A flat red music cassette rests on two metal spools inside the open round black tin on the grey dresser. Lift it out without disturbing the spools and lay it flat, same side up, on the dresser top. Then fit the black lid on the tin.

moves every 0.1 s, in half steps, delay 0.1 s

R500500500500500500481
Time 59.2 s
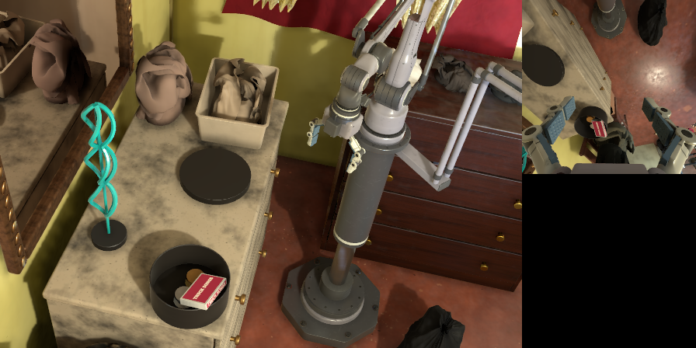C547 R568789540495600500575503435106

R493504495497508499500
R481512486494520497500
R467524473486536492500
R451534461480554488500
R439542452476568486500
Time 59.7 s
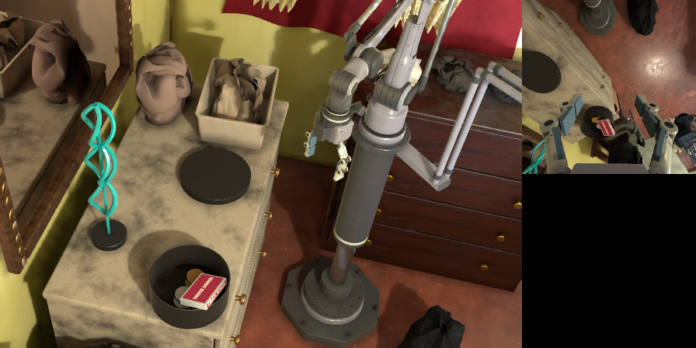C547 R562792536499600493561495421087

R431544447475574484500
R430546445475576480500
R430546445476576477500
R430544448475576475500
R431544447475574472500
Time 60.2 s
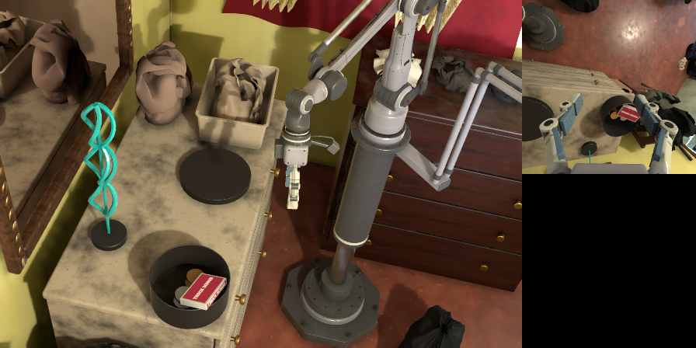C547 R543805521504595469492469405087

R431544447476574470500
R431544447477574467500
R430544448476572465500
R430544448475570464500
R431542450475570459500
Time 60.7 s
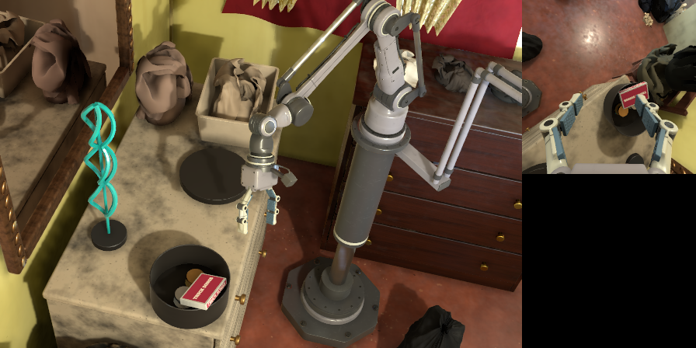C547 R524818506502584446425465444087

R431542450474568457500
R430542448474566457500
R432542449475564455500
R433542450474562453500
R436540456473558456500
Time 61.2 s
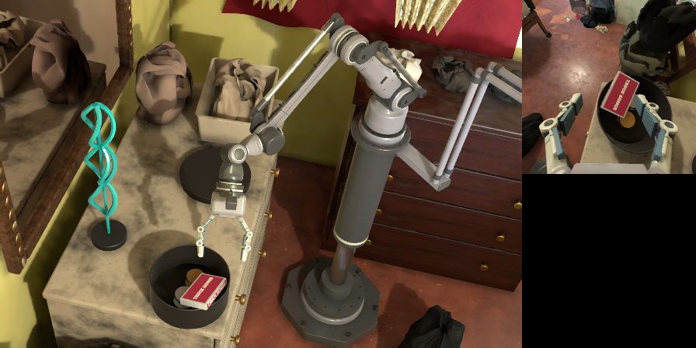C547 R505830492494569428400498506087

R447532463477546463500
R465522474484532472500
R481514486491518484500
R493504495497508495500
R499500498500502500500
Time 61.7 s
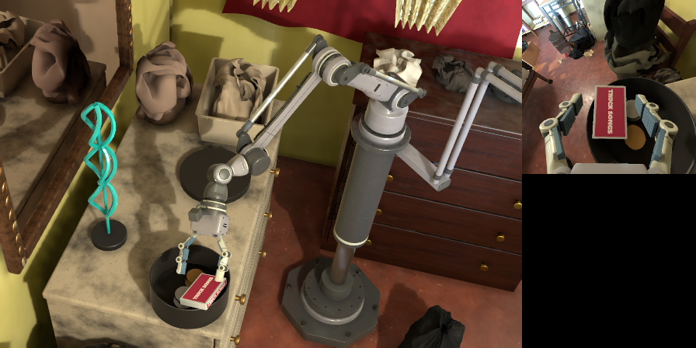C547 R494837485487559421411528536087

hold
R500500500
R499506498
R501518493
R502530487502500499500
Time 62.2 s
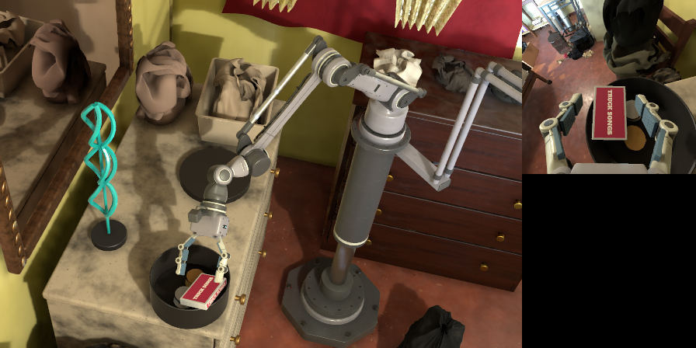C547 R494838484486559421411527536087

R503538485
R503536485
R503530489
R503518494
hold
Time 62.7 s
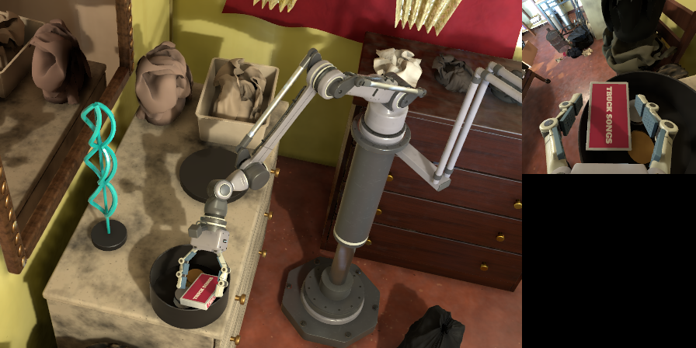C547 R495847481486560421411527536087

hold
R501500502500500500474
hold
hold
hold
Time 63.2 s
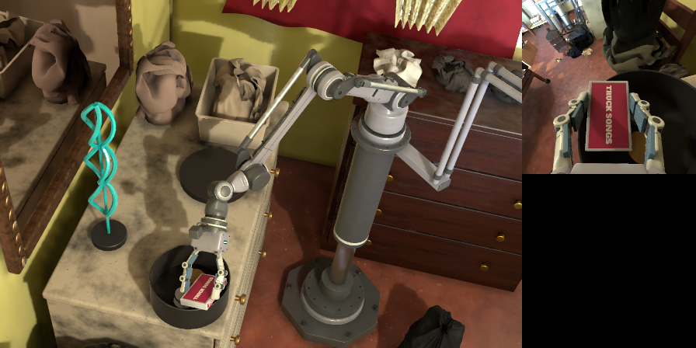C547 R495847481486560421411527536068

hold
R500500500500500500491
hold
hold
R497482502
R495462507
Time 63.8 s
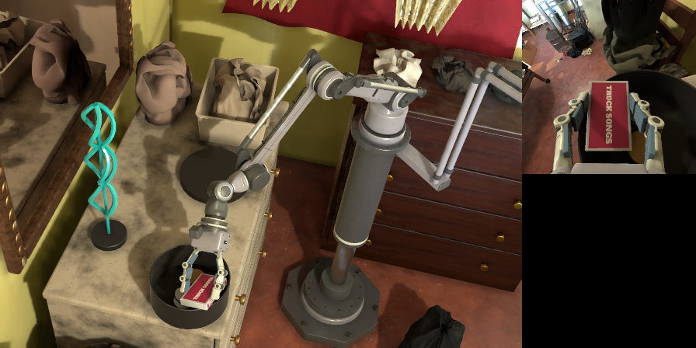C547 R495847481486560421411527536068

R494444517503502501500
R489438529504504500500
R471462560512514500500
R458494588518522504500
R453510600521526504500
